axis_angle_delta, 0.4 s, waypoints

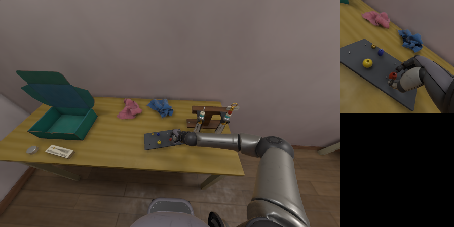R 474 13 40, -9 40 -91, 97 23 0, 6, tips 13 25 104, 14 52 105, 6 37 58, -8 34 52. Base. Camera 129 2 694, 65 3 -76, 5 -100 0

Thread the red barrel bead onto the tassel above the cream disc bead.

position: 0.9 -2.2 8.8; rotation: 0.05 0.02 1.00 2.0; gripper: 0.0; thumb: 0.1 0.9 -0.3; index: 0.1 -1.0 -0.3; middle: 0.0 0.0 -0.3; ring: 0.0 0.0 -0.2
base: 0.0 0.0 0.0
